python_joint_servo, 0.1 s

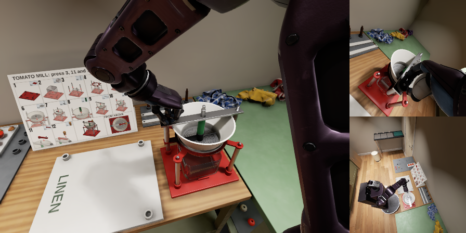R joints 149 -1 -143 103 130 -81 141, 433 -78 254, 0 -1 -100, 13 -99 1, 5, tips 1 33 100, 21 52 104, 7 49 103, -8 34 48, -18 35 43. Torso joints 660. Base. Head -14 41. Camera 131 -23 530, 73 -18 -66, -24 -97 0
arm.servo_j([2.606, -0.023, -2.493, 1.790, 2.273, -1.408, 2.462])
arm.gripper.move(0.005)
arm.move_thumb(0.001, 0.033, 0.100)
arm.move_index(0.021, 0.052, 0.104)
arm.move_middle(0.007, 0.049, 0.103)
arm.move_ring(-0.008, 0.034, 0.048)
arm.move_little(-0.018, 0.035, 0.043)
torso.move(0.660)
base.move(0.000, 0.000, 0.000)
head.move(-0.244, 0.715)

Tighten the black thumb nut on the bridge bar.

arm.servo_j([2.618, -0.006, -2.477, 1.823, 2.225, -1.373, 2.414])
arm.gripper.move(0.013)
arm.move_thumb(0.007, 0.025, 0.102)
arm.move_index(0.023, 0.058, 0.105)
arm.move_middle(0.003, 0.052, 0.104)
arm.move_ring(-0.008, 0.033, 0.048)
arm.move_little(-0.018, 0.034, 0.044)
